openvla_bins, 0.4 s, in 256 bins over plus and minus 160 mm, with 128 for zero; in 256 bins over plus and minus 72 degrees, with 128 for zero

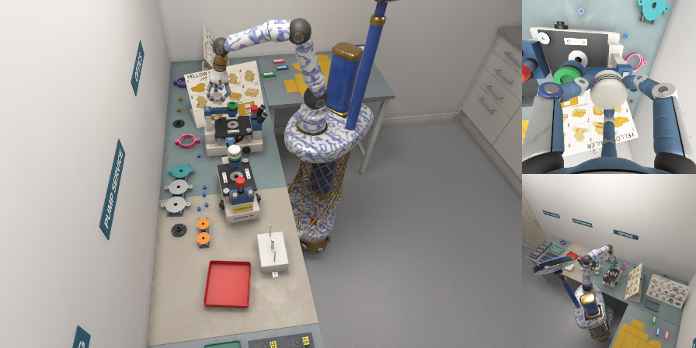R -207 -364 1595, -17 66 74, -93 -35 9, 45, tips 0 -31 146, 25 15 146, -27 16 146. Base. Camera 2093, 0 -66 -75

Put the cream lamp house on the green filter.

176 119 146 128 129 130 55 128 128 128 128 128 128 128 128 128 128 128 128
